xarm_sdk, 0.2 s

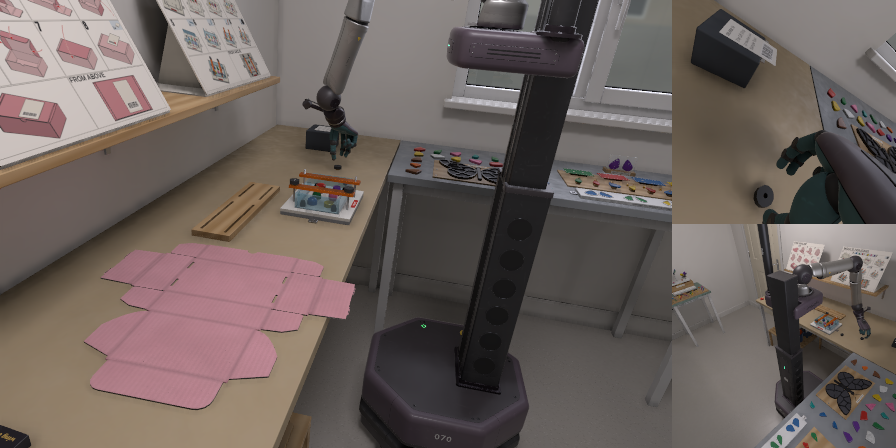R 460 -279 834, 0 0 -100, -36 -93 0, 48, tips 15 15 124, 24 78 125, 6 78 125, -10 40 66, -21 39 60. Base. Camera 188 1274 1294, 15 -90 -42, -98 -20 7
arm.set_servo_cartesian([459.9, -278.6, 834.3, -179.8, -0.1, -21.3])
arm.set_gripper_position(421)
arm.move_thumb(15.1, 15.4, 123.9)
arm.move_index(23.7, 77.6, 125.3)
arm.move_middle(5.9, 78.4, 125.3)
arm.move_ring(-9.8, 40.1, 66.0)
arm.move_little(-21.5, 39.2, 59.7)
base.move(0.0, 0.0, 0.0)

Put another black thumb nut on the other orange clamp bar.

arm.set_servo_cartesian([459.8, -278.4, 824.1, -179.8, 0.0, -21.2])
arm.set_gripper_position(361)
arm.move_thumb(15.1, 19.3, 123.9)
arm.move_index(23.7, 73.6, 125.2)
arm.move_middle(5.9, 73.8, 125.3)
arm.move_little(-20.8, 39.3, 59.3)
base.move(0.1, -0.2, 0.0)
